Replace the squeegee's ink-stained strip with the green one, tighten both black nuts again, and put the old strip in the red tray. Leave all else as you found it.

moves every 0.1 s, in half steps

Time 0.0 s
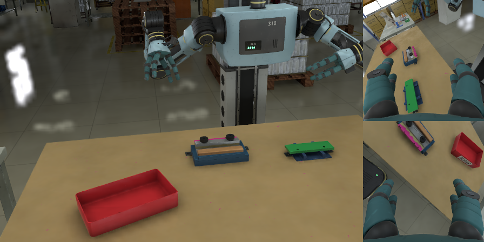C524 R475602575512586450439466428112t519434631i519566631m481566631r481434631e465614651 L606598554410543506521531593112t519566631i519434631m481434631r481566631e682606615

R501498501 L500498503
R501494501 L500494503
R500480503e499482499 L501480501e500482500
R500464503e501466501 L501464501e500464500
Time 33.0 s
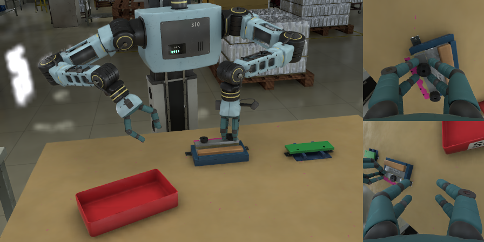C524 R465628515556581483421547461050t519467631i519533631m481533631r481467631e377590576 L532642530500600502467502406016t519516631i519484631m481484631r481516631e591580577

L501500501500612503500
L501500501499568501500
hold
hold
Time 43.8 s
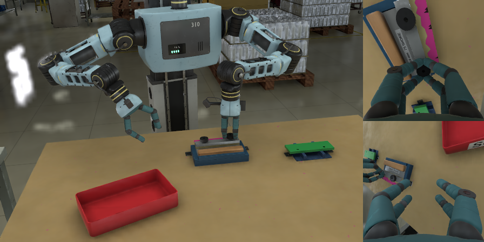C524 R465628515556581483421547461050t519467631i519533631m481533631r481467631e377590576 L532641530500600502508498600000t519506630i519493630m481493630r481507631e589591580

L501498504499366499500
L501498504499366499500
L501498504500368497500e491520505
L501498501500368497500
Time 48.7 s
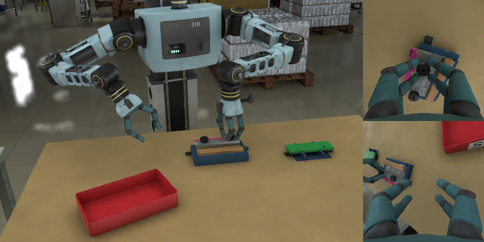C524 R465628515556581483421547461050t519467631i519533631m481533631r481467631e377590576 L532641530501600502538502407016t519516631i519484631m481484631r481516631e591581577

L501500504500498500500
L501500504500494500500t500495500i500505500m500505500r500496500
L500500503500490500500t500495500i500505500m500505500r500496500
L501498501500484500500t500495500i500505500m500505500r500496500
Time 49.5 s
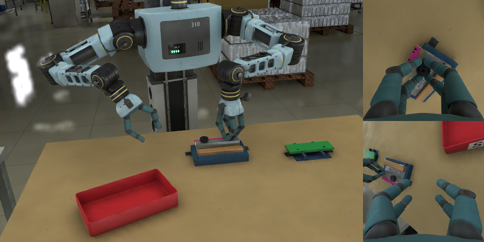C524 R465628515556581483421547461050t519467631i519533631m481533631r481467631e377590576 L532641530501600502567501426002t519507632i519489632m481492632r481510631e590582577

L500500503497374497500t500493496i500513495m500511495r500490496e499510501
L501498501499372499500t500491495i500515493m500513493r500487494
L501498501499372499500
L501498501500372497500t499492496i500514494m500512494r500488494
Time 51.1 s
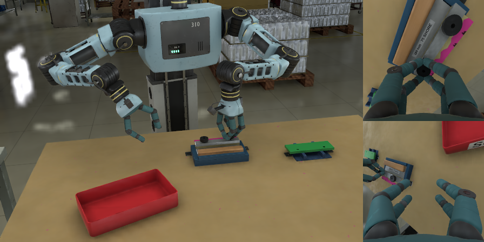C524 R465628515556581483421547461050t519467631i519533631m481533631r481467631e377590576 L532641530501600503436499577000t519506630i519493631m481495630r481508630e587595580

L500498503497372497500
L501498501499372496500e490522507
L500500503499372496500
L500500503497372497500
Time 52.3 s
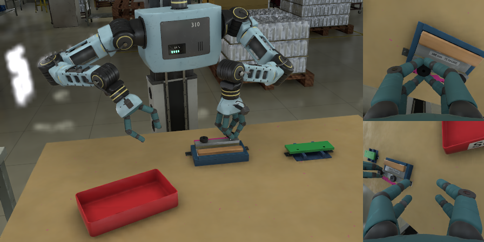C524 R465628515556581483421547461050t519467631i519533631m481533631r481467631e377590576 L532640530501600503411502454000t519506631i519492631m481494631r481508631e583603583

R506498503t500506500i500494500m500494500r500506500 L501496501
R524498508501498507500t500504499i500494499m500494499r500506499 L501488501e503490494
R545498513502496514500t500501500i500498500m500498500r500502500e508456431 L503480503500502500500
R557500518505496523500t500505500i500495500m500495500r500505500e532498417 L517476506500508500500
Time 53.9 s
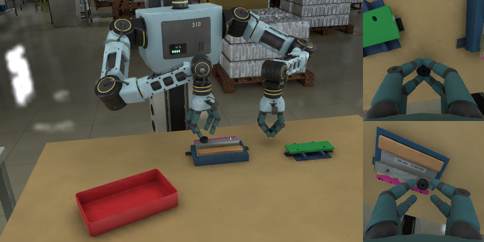C524 R509635527500600499412499453028t519478631i519522631m481522631r481478631e436600534 L569647541500600500401500516000t519506631i519493631m481495631r481508630e608594607

L506546503
L503528503
Lt500492497i500513494m500511495r500489495
Lt500494498i500510496m500508496r500492497
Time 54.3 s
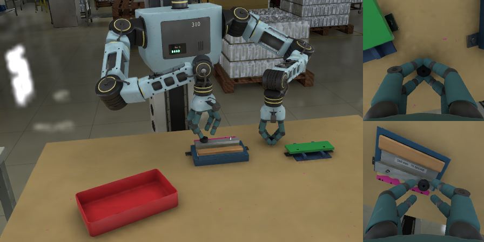C524 R510636528500600499412499453028t519478631i519522631m481522631r481478631e436600534 L570653542500600500402500522000t519506631i519493631m481495631r481508630e608595608

L499502501i500511495m500509496r500491496
Lt499493496i500512494m500510495r500489495
Lt499492496i500514494m500512494r500488494
L499500501
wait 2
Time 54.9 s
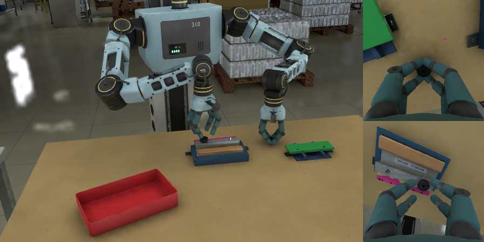C524 R510636527500600499412500453028t519478631i519522631m481522631r481478631e436600534 L570653542500600500402500522000t519506631i519493631m481495630r481508630e608595608

hold
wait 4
R499510501501512499500
R499520501501524499500 Lt499496497i500508495m500507496r500493496
R499528501503532500500 Lt499508500i500495499m500493500r500505500
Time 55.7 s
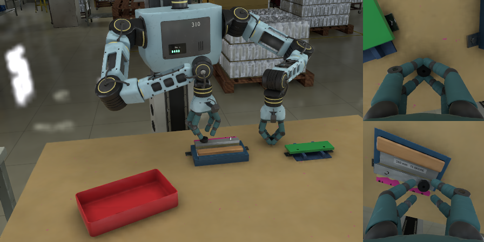C524 R510637528500600500409500458028t519478631i519522631m481522631r481478631e436601534 L570653542500600500402500522000t519506630i519493631m481495630r481508630e608595608

R499528501500532500500 Lt499517501i500484500m500482501r500515501
R499524501500526500500 L499498501t500517501i500483501m500481501r500516501
R499518501500520500500 Lt500515501i500486501m500485501r500516501
R499508501500512500500 Lt500510500i500493500m500493500r500511500
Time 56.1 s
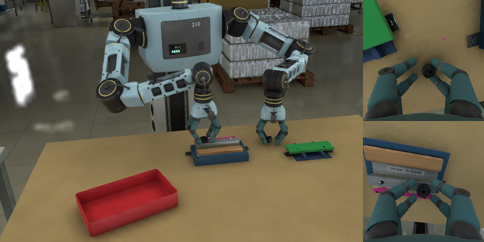C524 R510642527500600500403500474028t519478631i519522631m481522631r481478631e435604536 L570654542500600500402500521030t519524631i519478631m481478631r481523631e608595608

Lt500502500i500498500r500503500
R499500501 Lt500498500r500499500
Lt500496499i500504499m500504499r500495499
Lt500494498i500510497m500510497r500490497
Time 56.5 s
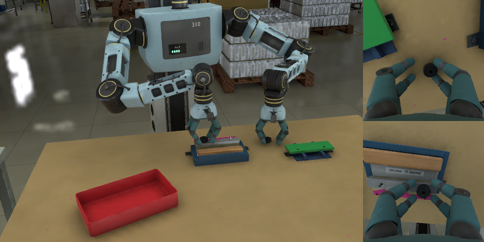C524 R510642527500600500403500477028t519478631i519522631m481522631r481478631e435604536 L570653542500600500402500521033t519525631i519476631m481476631r481525631e608595608

Lt500499500i500499500m500499500r500499500
Li500497501m500497501
hold
hold
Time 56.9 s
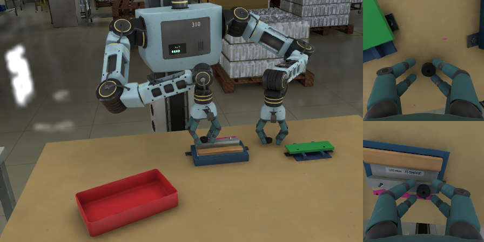C524 R509642527500600500403500477028t519478631i519522631m481522631r481478631e435604536 L570653541500600500402500521032t519524631i519476631m481476631r481524631e608595608

Lm500499500
R497498503 L496500501i500499500
hold
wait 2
R499500501500498500500t500506500i500496500m500496500r500504500
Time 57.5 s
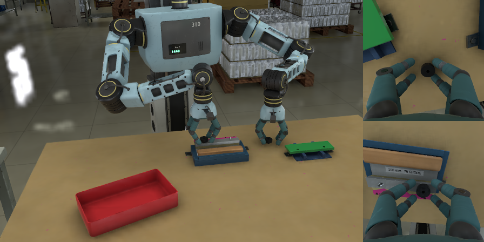C524 R509642528500600500403500477028t519478631i519522631m481522631r481478631e435604536 L570654541500600500402500521032t519524631i519476631m481476631r481524631e608595608

R499500501500494500500 L499496501499502501500
Rt500506500i500496500m500496500r500504500 L499480501499504501500
R499498501500494500500t500506499i500496500m500496500r500504500 L499462501496508501500
Rt500506499i500496500m500496500r500504500 L501456501487516501500
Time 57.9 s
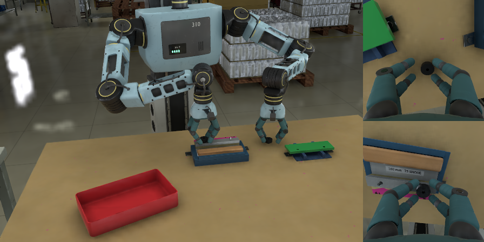C524 R509642528500600500404500474016t519485631i519518631m481518631r481482631e435604536 L570651541499600499403500524033t519524631i519476631m481476631r481524631e609594608

R499500501500496500500t500505500i500496500m500496500r500504500 L503460500479526500500
R500500503500494500500t500504500i500496500m500496500r500504500 L504466502474532502500
R500500503500490500500t500504500i500496500m500496500r500504500 L504468499473534500500
R499498501500486500500t500499500i500496500m500496500r500504500 L506468497475534499500
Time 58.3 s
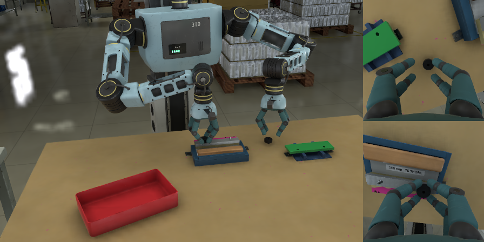C524 R510642528500600500405500470006t519491631i519513631m481513631r481487631e435604536 L570644541498599485408504540033t519524631i519476631m481476631r481524631e612591614

R499498501500476500500i500496500m500496500r500504500 L506470497473534497500
R496498501500440500500t500498500i500496500m500496500r500504500 L507470496472534496500
R497498503500402497500i500496500m500496500r500504500 L507470496472532496500
R499498501500376497500i500500501m500496500r500505500e491468481 L509470495472532493500
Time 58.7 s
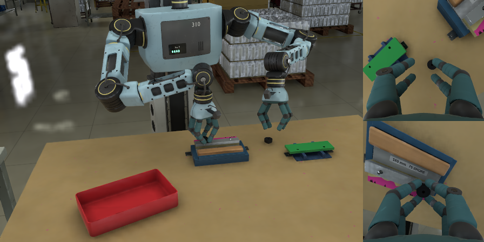C524 R509642528500600500419500442005t519489631i519511631m481509631r481490631e435602535 L572639540495595469419514556033t519524631i519476631m481476631r481524631e615587621

R499500501501374499500i500500499m500496500r500499500 L510472493472532493500
R499500501500410500500t500501499i500496498m500498499r500503498 L512472492472532490500
Rt500505498i500490496m500493496r500508496 L512472492471530489500
Rt500507497i500486494m500489494r500513494 L512472492471530489500
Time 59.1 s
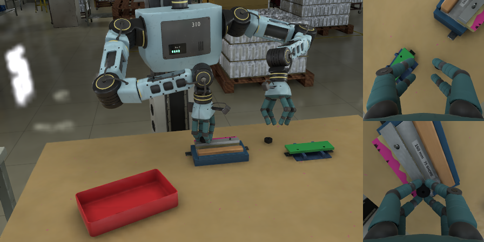C524 R509642528500600501464500407003t519490630i519510631m481507631r481491631e434598532 L574634538493589455432529567033t519524631i519476631m481476631r481524631e617582628

Rt500507497i500486494m500489494r500513494 L512474492469530487500
R499498501 L512474492471530486500
Rt500503499i500492497m500494497r500508497 L510476493472526485500
L506482495481518491500
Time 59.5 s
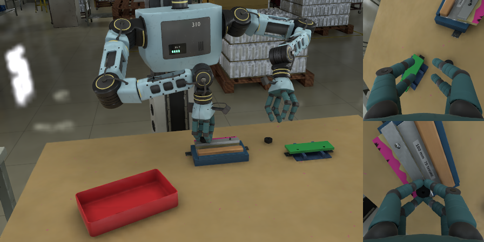C524 R509642528500600501465501406000t519492629i519508630m481506630r481492630e434598532 L576629536491580441448546572033t519524631i519476631m481476631r481524631e618578635

L501490499
hold
hold
R499498501500492500500
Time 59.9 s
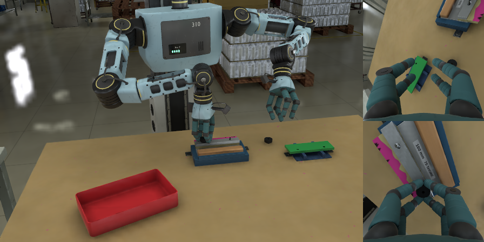C524 R509642528500600501465501406000t519492630i519508631m481506630r481492631e434598532 L577628535490578438451550571033t519524631i519476631m481476631r481524631e618576636

R499498501500454500500
R499498501500410500500 L499498501
R499498501500378500500
R499498501500366500500t499504499i500490496m500492497r500510496
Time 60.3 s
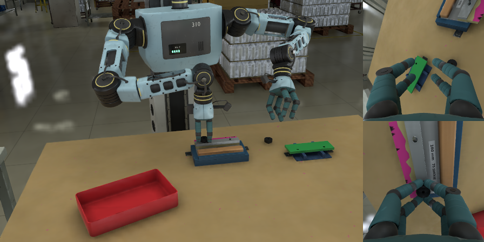C524 R509642528500600501507501400000t519492630i519508631m481506630r481492631e434596531 L577628535490578438451550571033t519524631i519476631m481476631r481524631e618576636

R499498501501364499500t499505498i500489495m500491496r500511495
R497498503501364499500t500506497i500488494m500489495r500512494e496470487
R499498501501364499500r500512494
R499498501500362500500
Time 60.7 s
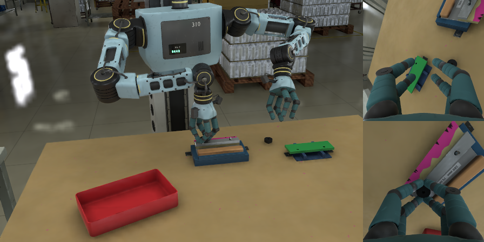C524 R510642528500600501578501438000t519493629i519507630m481506630r481493630e433591529 L577628535490578438451550571033t519524631i519476631m481476631r481524631e618576636

R499498501500362500500
R497498503500364500500
R497498503501364499500
R497498503501364499500
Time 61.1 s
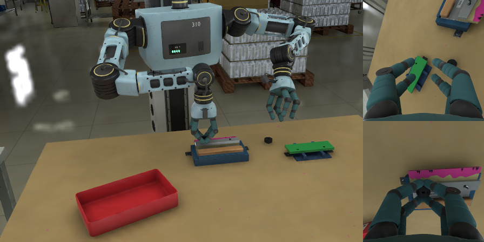C524 R510642528500600501599500516000t519493629i519507630m481505630r481493630e433588528 L577628535490578438451550571033t519524631i519476631m481476631r481524631e618576636

R499498501500364500500e500476492
R499498501499364499500
R497496500500364500500
R497496500500364500500
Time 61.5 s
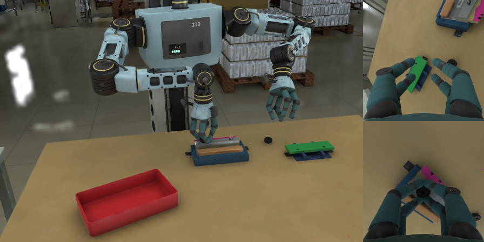C524 R510642528500600500555500584000t519493629i519507630m481505630r481493630e433584527 L577628535490578438451550571033t519524631i519476631m481476631r481524631e618576636

R499498501500364500500
R497498503500362500500
R499498501500362500500t499505498
R499498501500362500500e503478494
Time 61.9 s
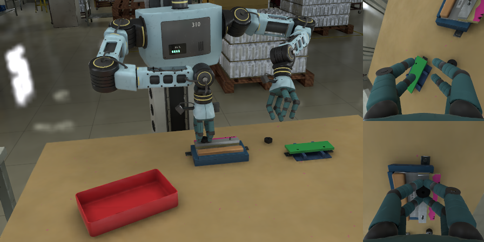C524 R509642528500600500475499597000t519493629i519507630m481505630r481493630e433582526 L577628535490578438451550571033t519524631i519476631m481476631r481524631e618576636

R499496501501364499500
R499498501501364499500
R499498501499364499500i500488495
R497498503499372499500
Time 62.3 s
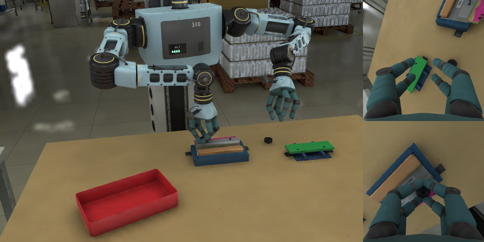C524 R509642528500600501412499547000t519493629i519507630m481505630r481493630e433579525 L577628535490578438451550571033t519524631i519476631m481476631r481524631e618576636

R497498503499410499500
R499498501500454500500
hold
Rt500503499i500492496m500494497r500508496
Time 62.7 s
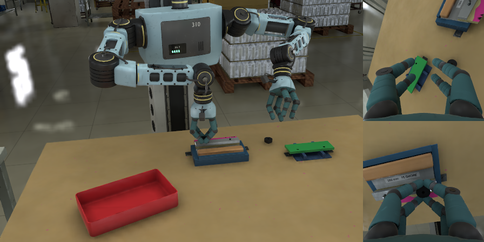C524 R509642528500600500400500509000t519493629i519507631m481505630r481493630e433578525 L577628535490578438451550571033t519524631i519476631m481476631r481524631e618576636

hold
Rt500503499
R499498501500508500500t499500500i500496498m500498499r500505498
R499498501500522500500t500495501i500503500m500505501r500497500
R499498501500558500500t500492501i500508500m500510501r500492500
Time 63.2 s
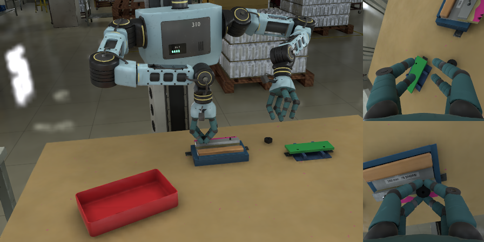C524 R509642528500600501401500514001t519491630i519509631m481507630r481491631e434578525 L577628535490578438451550571033t519524631i519476631m481476631r481524631e618576636

R499498501500598500500t500492501i500508501m500510501r500492501e499506501
R499498501500624500500i500508501m500508501r500492501
R497500503500634500500t500498500i500503500m500503500r500497500
R497500503500636500500r500499500
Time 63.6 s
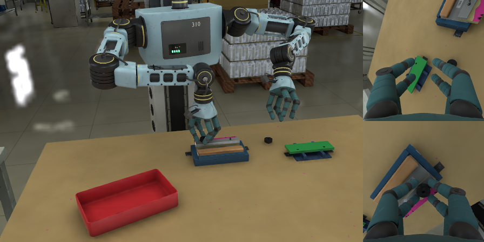C524 R510642528500600501430499571017t519483631i519517631m481516631r481483631e433580526 L577628535490578438451550571033t519524631i519476631m481476631r481524631e618576636

R497500500499638501500
R499500501499638501500e503512503
R499500501499638501500
R499500501500638500500
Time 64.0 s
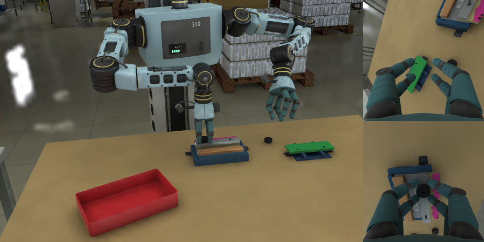C524 R509642528499600500506500600016t519483631i519516631m481516631r481484631e433582526 L577628535490578438451550571033t519524631i519476631m481476631r481524631e618576636

R499500501500638500500
R499498501500638500500
R497498503500636500500e501514504
R499498501499636501500
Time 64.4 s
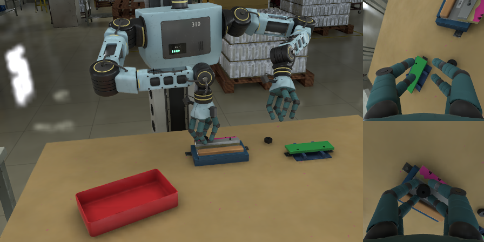C524 R510642528499600501579500562016t519483631i519516631m481516631r481484631e433586527 L577628535490578438451550571033t519524631i519476631m481476631r481524631e618576636

R497500500499636501500
R499500501500638500500
R497500500500638500500
R497498500500638500500e500518506
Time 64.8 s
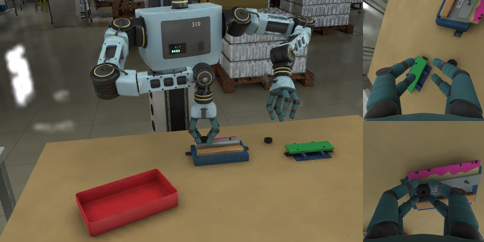C524 R510642528499600501599501483016t519483631i519516631m481516631r481484631e433589529 L577628535490578438451550571033t519524631i519476631m481476631r481524631e618576636

R499500501499638501500
R499500501499638501500
R499500501497636500500
R497498503499636499500
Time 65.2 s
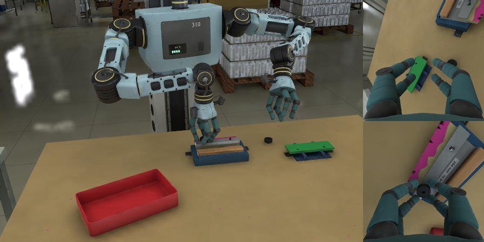C524 R510642528499600501554501416016t519483631i519516631m481516631r481484631e434593530 L577628535490578438451550571033t519524631i519476631m481476631r481524631e618577636

R497498503499636499500e499522511
R497500503500638500500
R499500501499638501500
R499500501500638500500
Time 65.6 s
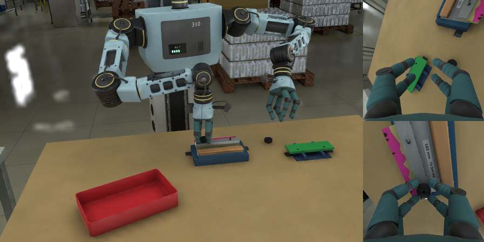C524 R509642528500600501473501404016t519483631i519516631m481516631r481484631e434597532 L577628535490578438451550571033t519524631i519476631m481476631r481524631e618576636

R499498501499638501500e504524513
R499500501499636501500
R499500501499628501500
R499500501500590500500
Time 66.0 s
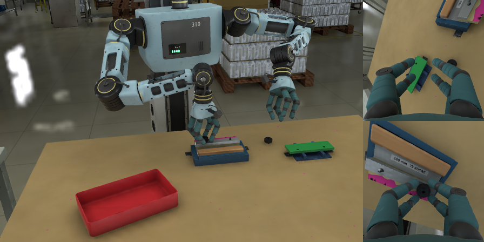C524 R510642528500600501411500454016t519483631i519516631m481516631r481484631e435602535 L577628535490578438451550571033t519524631i519476631m481476631r481524631e618576636

R499498501500548500500
hold
hold
hold
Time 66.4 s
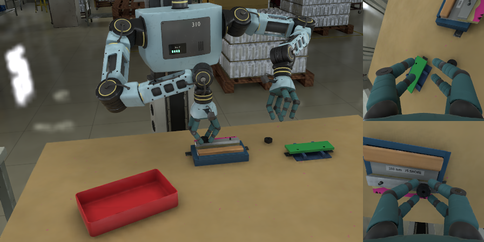C524 R510642528500600501403500474016t519483631i519516631m481516631r481484631e435603536 L577628535490578438451550571033t519524631i519476631m481476631r481524631e618576636

Rt500504500i500496500m500495500r500505500
R496500501500498500500
R496500501500496500500t500504500i500496500r500505500
R496500501499494499500t500504500i500496500m500495500r500505500
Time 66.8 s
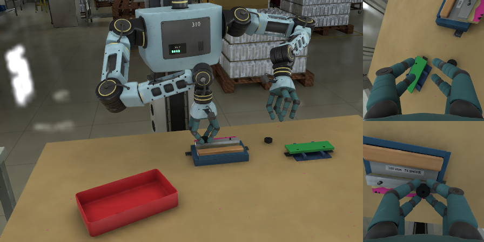C524 R509642528500600501404500472008t519488631i519512631m481512631r481488631e435603536 L577628535490578438451550571033t519524631i519476631m481476631r481524631e618576636

R499498501499490499500t500504500i500496500m500495500r500505500
R499498501500484500500t500505500i500496500m500495500r500505500
R499498501500472500500t500505500i500495500m500495500r500505500
R499500501500436500500t500505500i500500499r500500499
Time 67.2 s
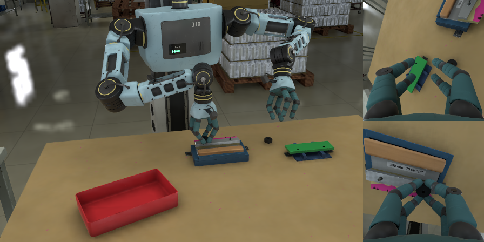C524 R510642528500600501408500461003t519491632i519511632m481507631r481491632e435603535 L577628535490578438451550571033t519524631i519476631m481476631r481524631e618576636

R497500500499400499500t500502499i500496498m500497498r500505498
R497500500501376499500t499505497i500490496m500492496r500510496e492470483
R497498500501368499500t499507496i500485494m500488494r500514494
R499498501501366499500i500486494r500514493
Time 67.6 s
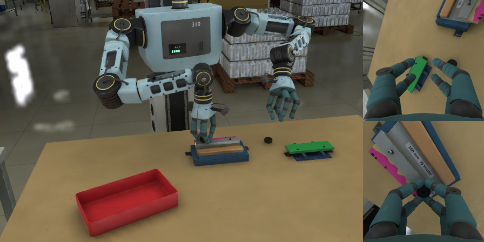C524 R509642527500600501458501409000t519494630i519508631m481505630r481493631e434598533 L577628535490578438451550571033t519524631i519476631m481476631r481524631e618576636

R497498503500366497500t500507497i500487494m500488494
R497498503500366497500
R499498501500366497500e498472486
R499498501501364499500
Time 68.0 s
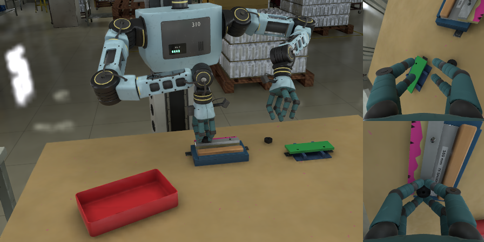C524 R509642528500600501537501407000t519494630i519508631m481505630r481493631e433594531 L577628535490578438451550571033t519524631i519476631m481476631r481524631e618576636

R499498501500364500500
R499498501500364500500
R499498501501366499500
R499498501501366499500
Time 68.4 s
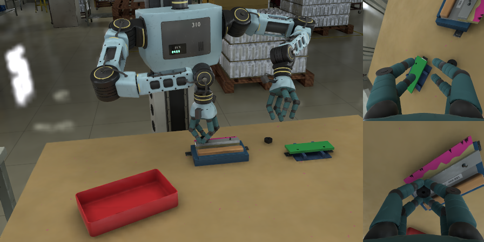C524 R510642528500600502593501464000t519494630i519508631m481505630r481493631e433590529 L577628535490578438451550571033t519524631i519476631m481476631r481524631e618577636

R499498501501366499500e500476492
R499498501500364497500
R497498503500364497500
R497498503499366499500
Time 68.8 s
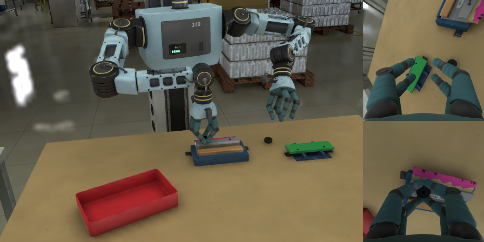C524 R510642528500600501590499544000t519494630i519508631m481505630r481493631e433587528 L577628535490578438451550571033t519524631i519476631m481476631r481524631e618576636

R497498503500366500500
R499498501500366500500
R499498501500364500500
R499496501501364499500e500480494
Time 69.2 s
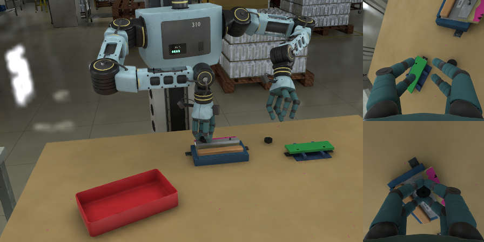C524 R510642528499600501529499596000t519494630i519508631m481505630r481493631e433584527 L577628535490578438451550571033t519524631i519476631m481476631r481524631e618576636

R499498501501364499500
R497498500499366499500
R497498503499366499500
R497498503499366499500
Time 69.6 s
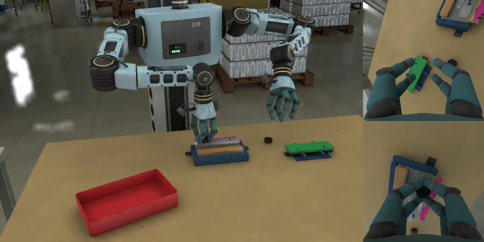C524 R509642528500600501450499586000t519494630i519508631m481505630r481493631e433581526 L577628535490578438451550571033t519524631i519476631m481476631r481524631e618576636

R499498501500364500500e502482496
R499498501501364499500
R499496501501372499500
R499498501500410500500
